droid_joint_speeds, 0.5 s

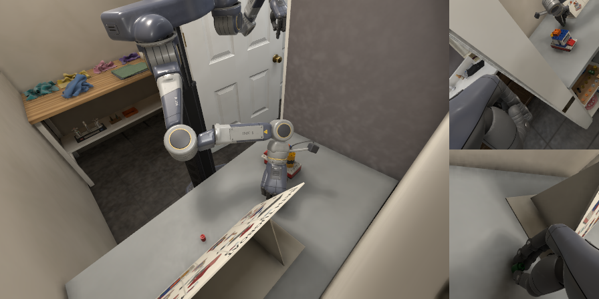R joints 41 56 -91 77 23 -97 114, 526 -295 22, 1 0 -100, 26 -97 0, 6, tips 15 34 124, 25 56 126, 6 55 125, -10 40 62, -21 40 56. L joints 100 77 -43 123 116 -100 -10, 282 301 349, 1 0 -100, -77 64 0, 0, tips 21 -44 80, 17 -48 125, 6 -43 75, -10 -41 66, -23 -38 59. Torso joints 656. Base. Camera 649 -700 651, -45 58 -67, 85 51 -13

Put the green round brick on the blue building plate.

[0.01, 0.04, 0.04, 0.08, 0.02, -0.08, -0.04, 1.00, 0.001, 0.003, -0.001, -0.002, -0.005, -0.003, 0.000, 0.000, 0.000, 0.000, 0.000, -0.006, -0.001, 0.002, -0.006, 0.00, 0.00, 0.00, 0.00, 0.00, 0.00, 0.00, 1.00, 0.000, 0.000, 0.000, 0.000, 0.000, 0.000, 0.000, 0.000, 0.000, 0.000, 0.000, 0.000, 0.000, 0.000, 0.000, 0.000, 0.000, 0.000, 0.000]
